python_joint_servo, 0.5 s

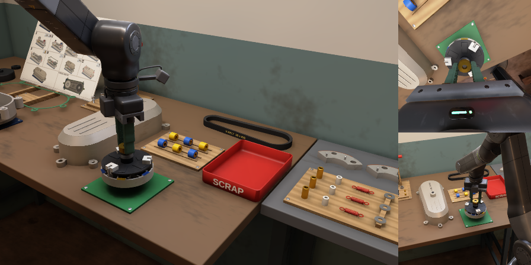R joints 15 36 93 0 51 -138, 490 -185 110, 0 0 -100, -84 -54 0, 30. Torso joints 489. Camera -243 -365 497, 90 3 -43, 4 -100 2
arm.servo_j([0.267, 0.626, 1.615, 0.002, 0.899, -2.411])
arm.gripper.move(0.030)
torso.move(0.489)

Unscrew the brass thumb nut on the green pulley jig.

arm.servo_j([0.268, 0.626, 1.614, 0.003, 0.901, -2.619])
arm.gripper.move(0.043)
